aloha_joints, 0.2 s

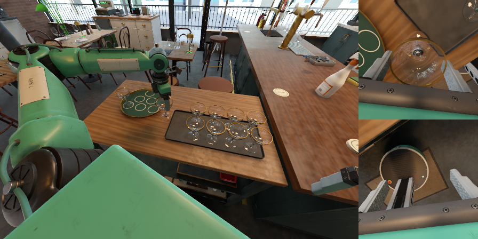R joints 113 60 -80 140 -61 100 -96, 350 -223 281, 0 -1 -100, 0 -100 1, 110. L joints 120 70 -117 119 99 -86 13, 501 369 170, 0 -1 -100, -56 -83 0, 89. Torso joints 621. Base. Camera 144 50 563, 56 36 -74, 53 -85 -1
[2.098, 1.216, -2.034, 2.076, 1.727, -1.500, 0.223, 0.81, 1.967, 1.052, -1.390, 2.447, -1.056, 1.740, -1.683, 1.00, 0.621, 0.000, 0.000, 0.000]

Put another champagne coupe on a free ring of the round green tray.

[2.110, 1.281, -2.037, 1.985, 1.707, -1.538, 0.094, 0.76, 1.966, 1.053, -1.390, 2.449, -1.058, 1.740, -1.684, 1.00, 0.622, 0.000, 0.000, 0.000]
